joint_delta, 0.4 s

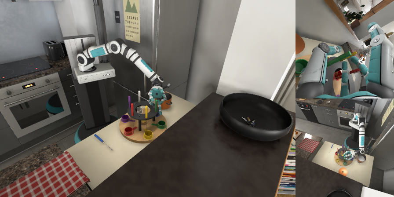R joints -40 61 70 -98 75 -139, 773 290 217, 83 -55 -7, -55 -84 2, 38, tips 0 -29 147, 90 -29 145, 16 21 146, -15 21 146, -111 -36 130. Torso joints 673. Base. Camera 1500 -165 809, -73 40 -55, 47 88 0

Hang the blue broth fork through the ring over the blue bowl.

R500460514507496474501t500500499i500500500m500500500r500500500l500500500 B500500500
